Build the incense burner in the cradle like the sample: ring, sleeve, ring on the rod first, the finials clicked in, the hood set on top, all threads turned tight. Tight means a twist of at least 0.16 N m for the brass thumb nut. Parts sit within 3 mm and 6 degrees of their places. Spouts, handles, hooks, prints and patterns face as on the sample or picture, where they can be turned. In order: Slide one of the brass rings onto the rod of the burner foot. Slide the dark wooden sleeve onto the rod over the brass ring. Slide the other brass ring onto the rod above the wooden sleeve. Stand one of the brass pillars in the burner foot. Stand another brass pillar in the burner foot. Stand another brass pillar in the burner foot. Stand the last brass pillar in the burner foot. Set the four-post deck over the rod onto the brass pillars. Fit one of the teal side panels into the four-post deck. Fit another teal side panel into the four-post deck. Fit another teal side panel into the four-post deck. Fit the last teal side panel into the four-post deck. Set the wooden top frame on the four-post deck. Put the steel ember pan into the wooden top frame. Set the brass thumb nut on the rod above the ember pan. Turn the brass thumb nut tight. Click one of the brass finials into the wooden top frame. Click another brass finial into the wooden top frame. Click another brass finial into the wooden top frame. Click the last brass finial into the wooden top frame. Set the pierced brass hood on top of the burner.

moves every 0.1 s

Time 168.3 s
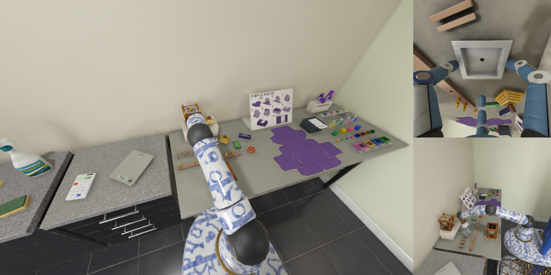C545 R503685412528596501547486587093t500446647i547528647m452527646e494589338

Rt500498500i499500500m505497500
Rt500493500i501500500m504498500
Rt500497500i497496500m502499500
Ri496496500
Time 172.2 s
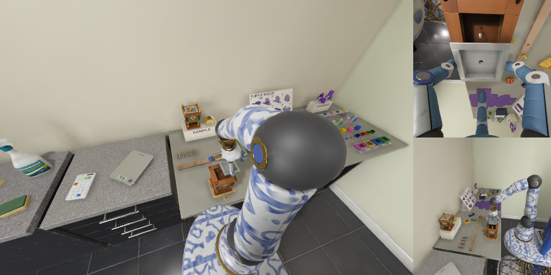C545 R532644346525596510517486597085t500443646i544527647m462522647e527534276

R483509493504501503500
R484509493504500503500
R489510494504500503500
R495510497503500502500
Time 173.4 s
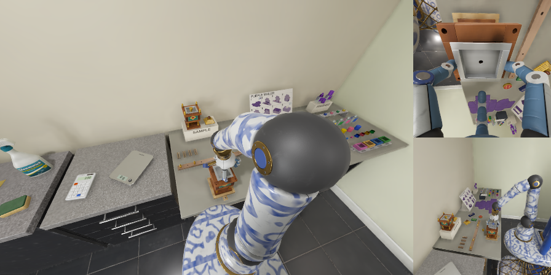C545 R526650344521596517519479596085t500443646i544527647m462522647e527534275

hold
R500500500500500500500
R500500501499500500500
hold
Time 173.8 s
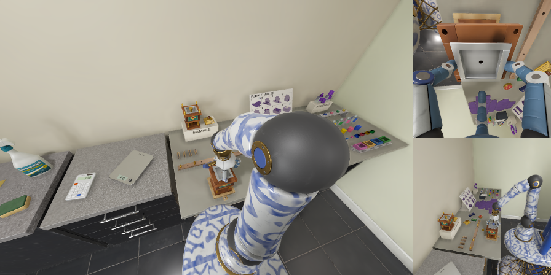C545 R526651343521596516519480596085t500444646i544527647m462522647e527534275

R500500500
hold
hold
hold
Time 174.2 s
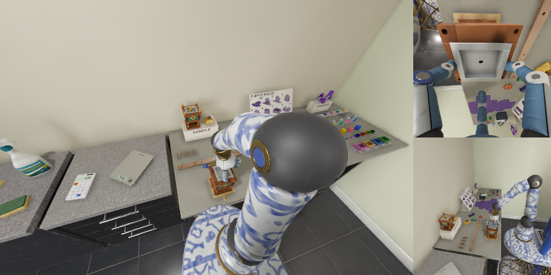C545 R526651343521597516519480596085t500444646i544527647m462522647e527534276

hold
R500501500499500499500
R500501500498500498500
R500502501498500498500
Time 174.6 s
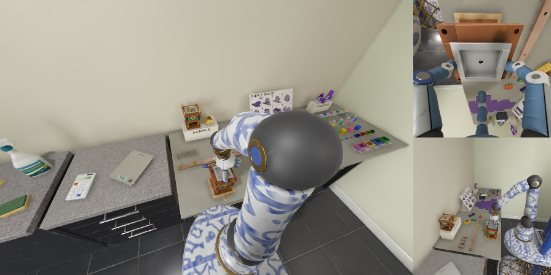C545 R526651343522596514519481596085t500444646i544527647m462522647e526534276

R500503501497500499500
R500499500500500500500
R500498500501500500500
hold
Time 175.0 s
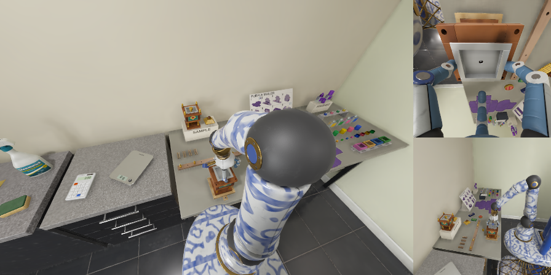C545 R526651343523597513519483597085t500444646i544527647m462522647e525535277

hold
hold
hold
R500500500499500499500
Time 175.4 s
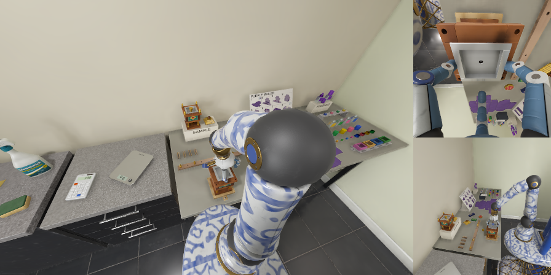C545 R526651343523596513518483597085t500444646i544527647m462522647e525535277

R499501501497500498500
R499502502496500498500
R500503502497500498500
R500503501
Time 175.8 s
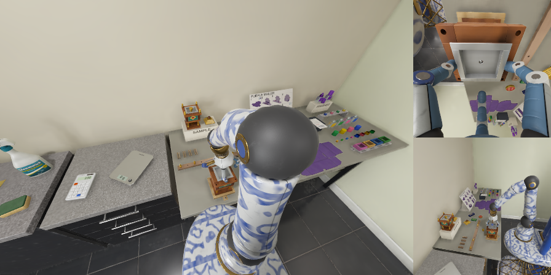C545 R526652344525596509518486597085t500444646i544527647m462522647e522535280

R500500500500500500500
hold
hold
hold
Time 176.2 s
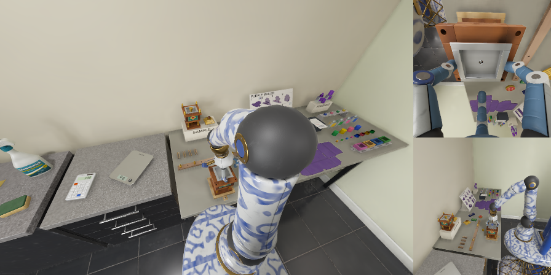C545 R525652344525596509518486597085t500444646i544527647m462522647e522535280

hold
hold
hold
R501502499t500503500i498496500
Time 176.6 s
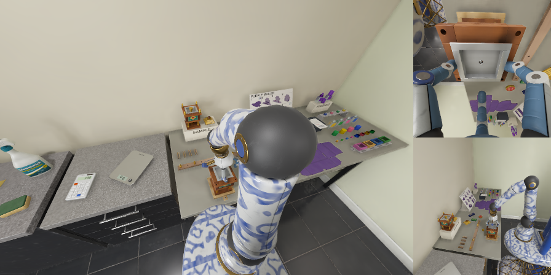C545 R525652344525596509518486597085t500444646i544527647m462522647e522535280

Rt500501500i499499500
Rt500499500i501500500
Rt500498500i501500500m499501500
Rt500497500i502501500m498501500
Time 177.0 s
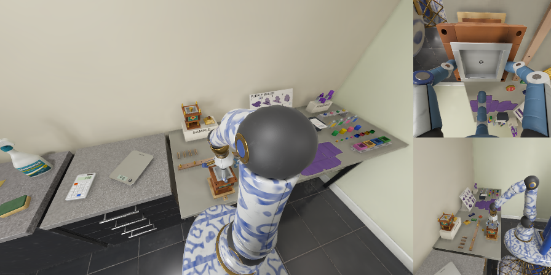C545 R526652344525596509518486597086t500443646i544528646m462522647e522535280

Rt500496500i503501500m497502500
Rt500493500i506503500m493504500
Rt500490500i510504500m487508500
Rt500490500i511504500m488507500
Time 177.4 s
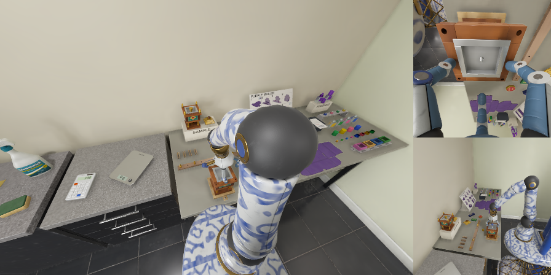C545 R526652344525596509518486597099t500437646i547530646m453527647e522535280

Rt500491500i512504500
Ri511503500
Rt500501500
Ri510501500
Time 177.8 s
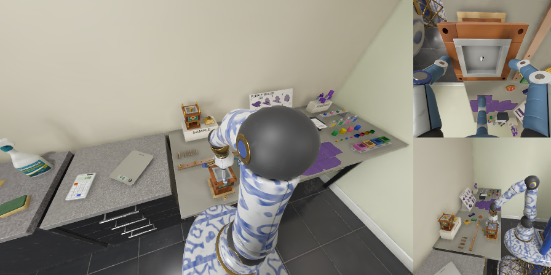C545 R526652344525596510518486597110t500432646i553532647m448530647e523535280

R499501501499500499500t500504500
Rt500503500i508500499
Rt500506500i500499500m502499500
R500501500t500506500i496497500m504498500
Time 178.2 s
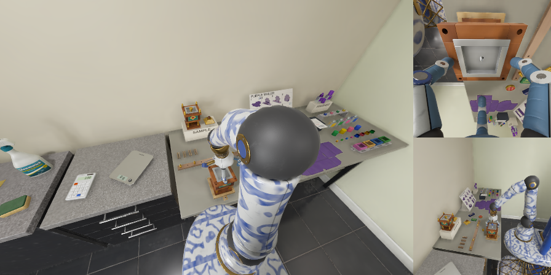C545 R526651344525596509518486597109t500436646i556532646m448530647e523535280

hold
Ri495497501
R500499501i496497501
R500491501
R500481502
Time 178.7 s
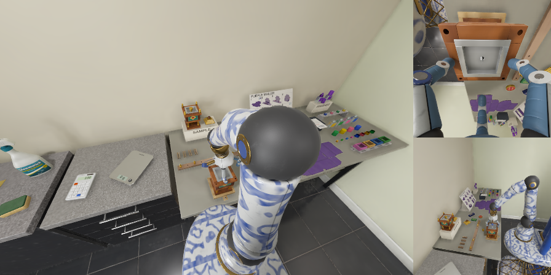C545 R526650344525596509518486597102t500439646i552530647m451528647e523535279

R500475505500501500500t500504500i497498500m502498500
R500475510500503501500
R500483514500505503500t500503500m504498500
R500493510t500508500i494496499m508496500
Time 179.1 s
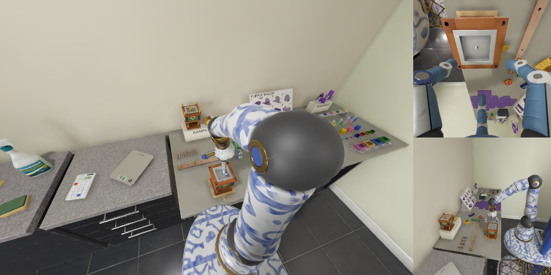C545 R525641347524597508522486597096t500442646i549528647m453527647e526534276

Rt500511500i490495499m510494500
Rt500510500i490494500m510494500
Rt500508500i489494500m510494500
Rt500510500i490494500m510494500
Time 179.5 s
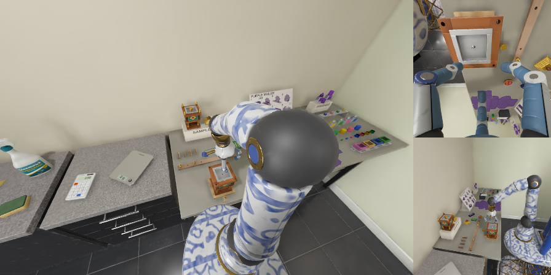C545 R526641348523597508523487596072t500454646i539522647m464521647e526535277

Rt500511500i490494500m511494500
Rt500512500i490494500m505497500
Rt500511500i496498500m505497500
Rt500505500i496498500
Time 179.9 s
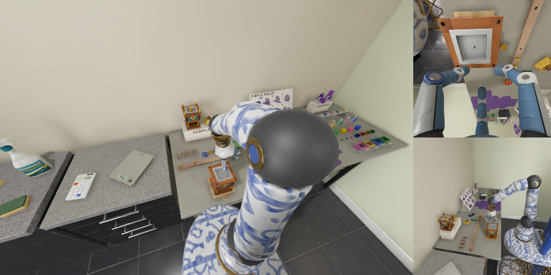C545 R526641348523597508523487596048t500467646i528516647m473516647e526535277

Rt500501500i499499500m501499500
Rt500500501m501500500
R500497505500501501500t500501500i499499500m502499500
R500493511500503502500t500503499i497498499m504498499
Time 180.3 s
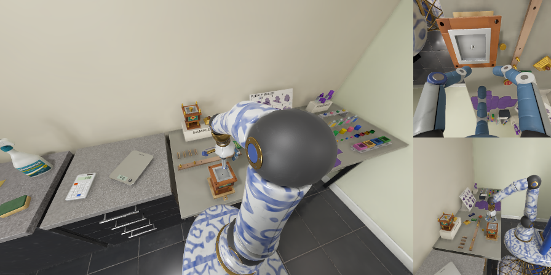C545 R525640350522597508524487596044t500469647i527515647m475514647e525535277

R500496517500507504500t500501500i499499500m499500500
R499502521500512507500t500501500i499500500m499500500
R499507522500517510500m498501500
R500509521500521512500
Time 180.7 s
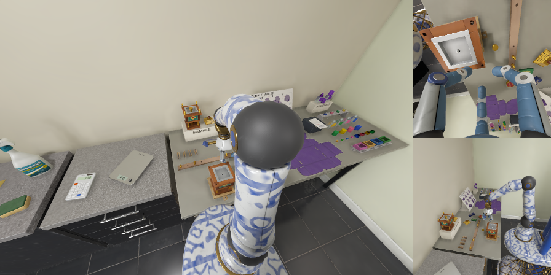C545 R525641358513599504544491589042t500471647i526515646m475514646e521536284

R501517523499523512500
R500527526498521511500
R499540526499514508500
R499552522500506504500
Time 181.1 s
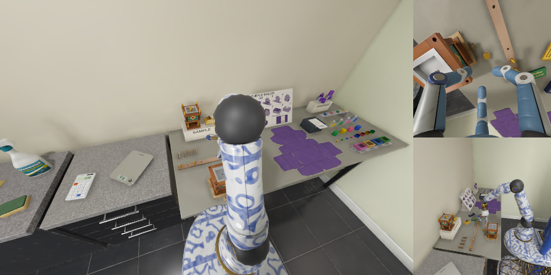C545 R525654368500600499565500576042t500471647i525515646m475514646e515542300

R500557514
R499557509501500500500
R500546503
R500530500
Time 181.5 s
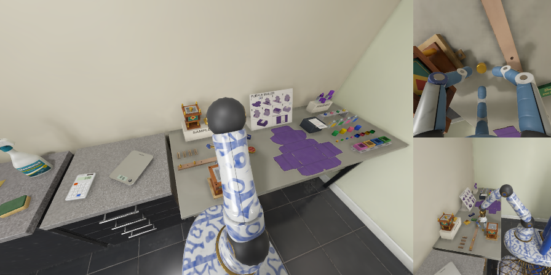C545 R525675371500600499566501575042t500471647i525515646m475514646e512552316

R500516499
R499508500
R500503500
hold
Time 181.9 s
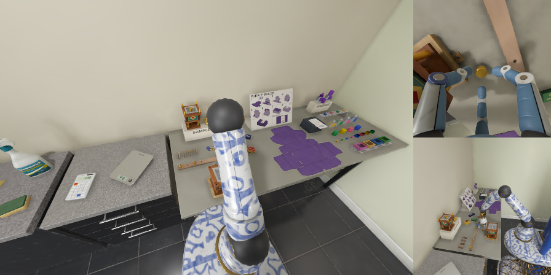C545 R525679371500600500566500575042t500471647i525515646m475514646e512554319

hold
hold
hold
R501507499
R502515498t500503500i498499500m502499500
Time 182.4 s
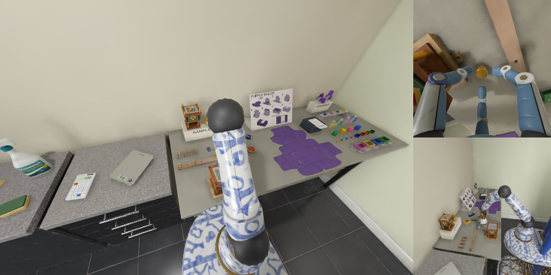C545 R525680371500600500566500575042t500471647i525515646m475514646e512555320

R501518499t500505500i496498500m504498500
R500515500t500505500
R500509500t500505500i496498500m504498500
Rt500505500i496497500m504498500
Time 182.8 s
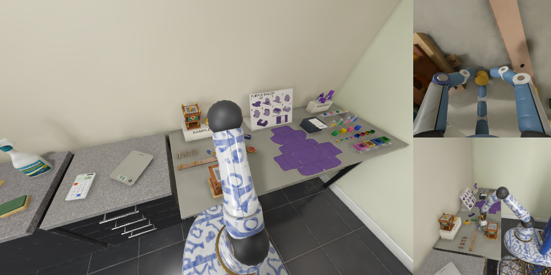C545 R525686371500600500566500575032t500477647i521513646m479512646e512558323

Rt500505500m504498500
Rt500505500i496497500m504498500
Rt500505500i496498500m504498500
Rt500505500i496498500m504498500
Rt500502499i498499499m502498499
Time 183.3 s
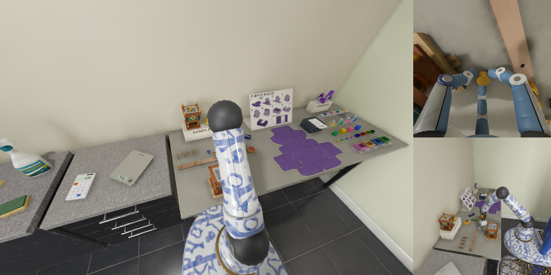C545 R525686371500600500566500575023t500482647i518510647m482511647e512558323

Rt500506497i491495496m509495496
Rt500511494i485491492m514491492
Rt500513494i484490491m516491491
Rt500512494
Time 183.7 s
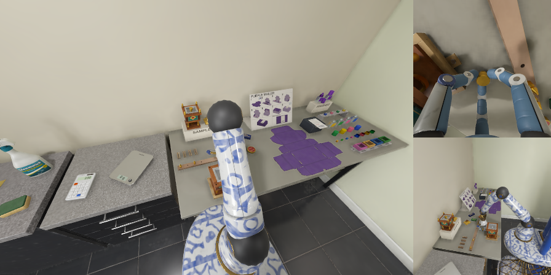C545 R525686371500600500566500575020t500484646i517510646m483509646e512558323

hold
hold
R500490500
R500477499
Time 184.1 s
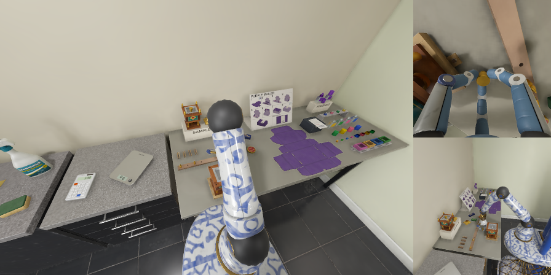C545 R525683371500600500566500576020t500484646i517509646m484509646e512557322

R500461498
R500449497
R499442495
R499440491
